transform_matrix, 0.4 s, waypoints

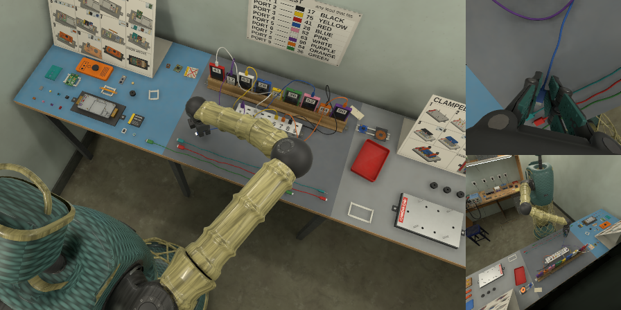R 706 76 860, 9 2 -100, -64 -76 -8, 15. Base. Camera 183 -372 2242, 33 19 -93, 51 -86 0
matrix: 0.762 -0.640 0.095 0.706 -0.644 -0.764 0.022 0.076 0.058 -0.077 -0.995 0.860; gripper: 0.015
base: 0.000 0.000 0.000

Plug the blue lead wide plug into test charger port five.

matrix: 0.806 -0.448 0.386 0.723 -0.507 -0.859 0.062 0.020 0.304 -0.245 -0.921 0.928; gripper: 0.000
base: 0.000 0.000 0.001
